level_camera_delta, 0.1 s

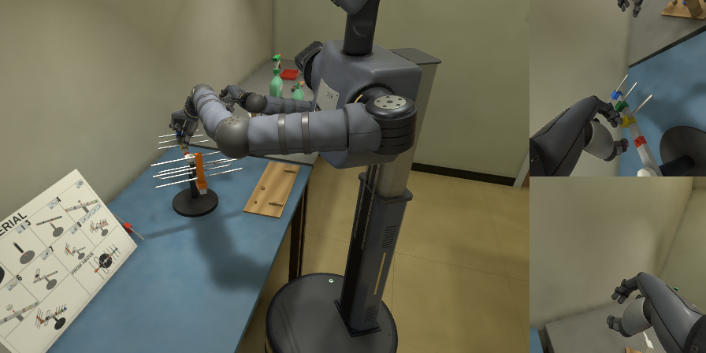R -166 588 1441, -53 70 47, -18 -64 75, 28, tips 14 25 125, 23 68 126, 6 68 125, -10 40 66, -22 39 60. L -272 591 1112, -33 93 -16, 39 -1 -92, 27, tips 14 -26 124, 21 -67 124, 6 -68 125, -10 -41 66, -21 -39 59. Camera 792, 0 55 84, 100 0 0

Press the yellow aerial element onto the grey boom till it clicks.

R496501500500500500501t500500500i500500500m500500500r500500500l501500500 L498504496497500500501t500500500i504497503m500500500r500500500l500500500
